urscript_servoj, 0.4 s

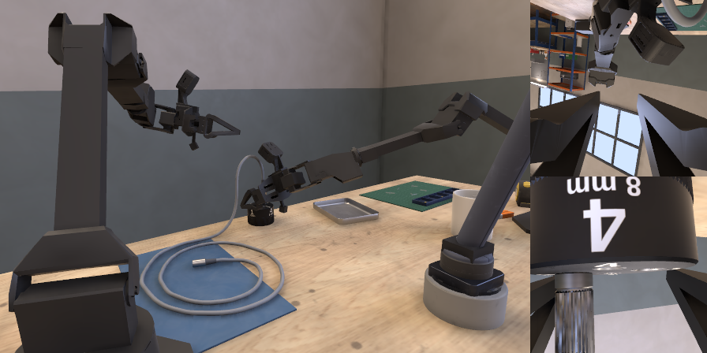R joints 60 57 51 -68 29 79, 501 114 54, 78 44 -45, -50 87 -1, 66. L joints 15 29 75 76 98 -103, 445 169 246, -43 -88 -21, 90 -42 -7, 26. Camera -258 422 294, 89 -41 -21, -43 -90 -4
servoj([1.0504, 0.9978, 0.8933, -1.1833, 0.5110, 1.3842]) # right
rq_move(0) # right
servoj([0.2531, 0.5035, 1.3166, 1.3179, 1.7088, -1.7893]) # left
rq_move(155) # left

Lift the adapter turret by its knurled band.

servoj([1.0378, 1.0669, 0.8393, -1.1690, 0.5010, 1.3812]) # right
servoj([0.2739, 0.6151, 1.1655, 1.3659, 1.8292, -1.8683]) # left
rq_move(154) # left
